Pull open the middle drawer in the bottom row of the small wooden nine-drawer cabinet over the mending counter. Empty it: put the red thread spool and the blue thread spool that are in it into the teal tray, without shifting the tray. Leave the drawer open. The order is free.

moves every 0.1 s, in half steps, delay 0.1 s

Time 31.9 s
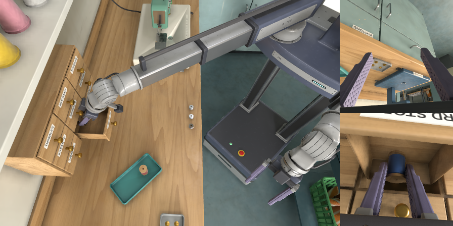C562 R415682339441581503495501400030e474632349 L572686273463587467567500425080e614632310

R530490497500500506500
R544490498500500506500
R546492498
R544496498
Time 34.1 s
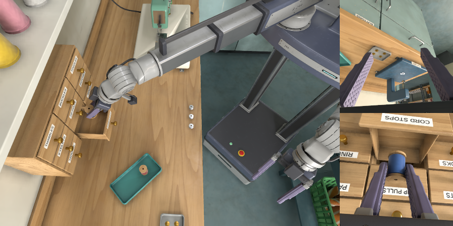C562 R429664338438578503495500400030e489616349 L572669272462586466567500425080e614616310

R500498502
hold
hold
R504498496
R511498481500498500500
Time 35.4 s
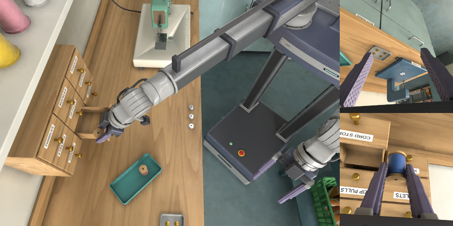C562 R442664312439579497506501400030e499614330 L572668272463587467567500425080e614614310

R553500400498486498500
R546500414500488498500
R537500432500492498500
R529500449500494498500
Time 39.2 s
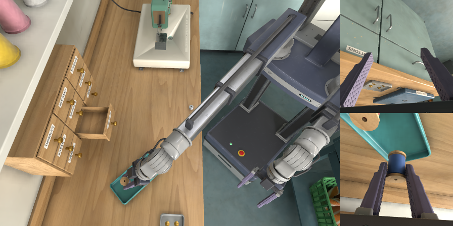C562 R456710285443582490518500402030e509660310 L572713272464587468567500425080e613660309

R502540500e508548502 L500540502e506548506
R502528500e506534500 L502528502e506534504
Re502516500 L502514502e504516502
hold
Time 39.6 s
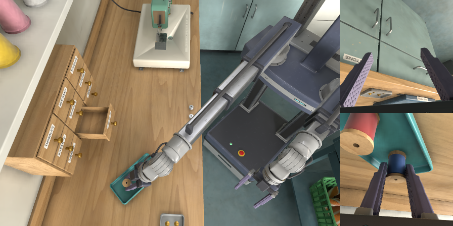C562 R457717285442581490518500402030e510666310 L572721272463587467567500425080e614666310

hold
R500498500500500500518
hold
hold
hold
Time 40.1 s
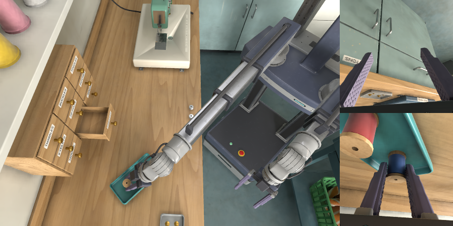C562 R456717285442581490518500402030e510667310 L572721272463587467567500425080e614667310

hold
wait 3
R500496502 L500496500
R500486502e500488500 L500486500e500488500
R500470502e500472500 L500470500e500472500
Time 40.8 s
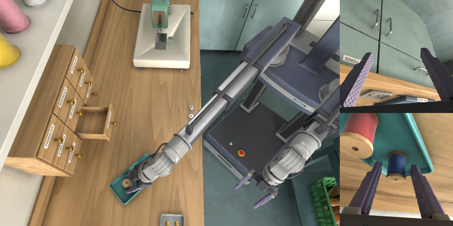C562 R456717285442581490518500402048e510667310 L572721272463587467567500425080e614667310

R502452500e502458500 L502452500e502458502
R502440500e506452500 L502440502e506452504
R502434500e508450500 L502434502e508450506
R500436502e506452500 L500436502e506452506
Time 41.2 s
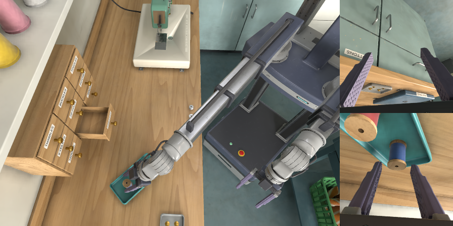C562 R456710285441580489518500402048e510659310 L572714272462586466567500425080e614659310

R500440502e502452500 L500438500e502452502
R500442500e500452500 L500442500e500452500
R500450500e496452498 L500448500e498452498
R500462500e492458498 L500460500e494458494
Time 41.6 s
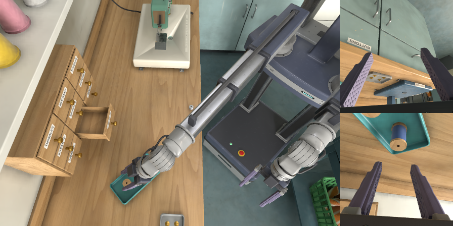C562 R456699285440579489518500402048e511649310 L572703272462586466567500425080e615649311

R500480502
hold
L502500502
hold
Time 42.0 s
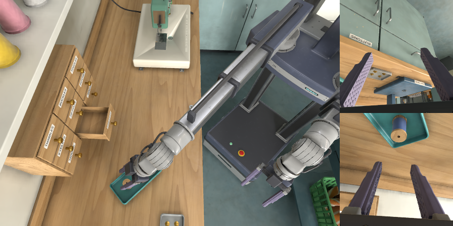C562 R456695285442581490518500402048e510644310 L572698272463587467567500425080e614644310

hold
hold
hold
hold
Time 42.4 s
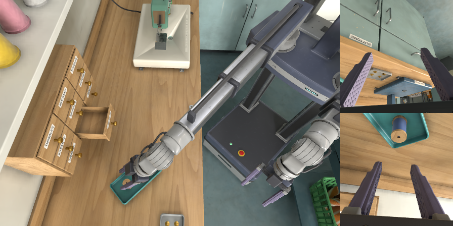C562 R456695285442581490518500402048e510644310 L572698272463587467567500425080e614644310

hold
hold
hold
hold
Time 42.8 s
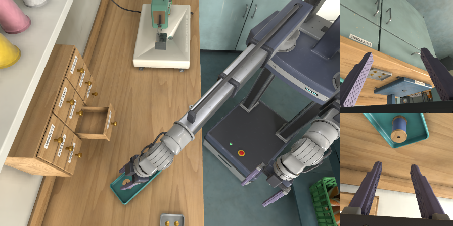C562 R456695285442581490518500402048e510644310 L572698272463587467567500425080e614644310

done
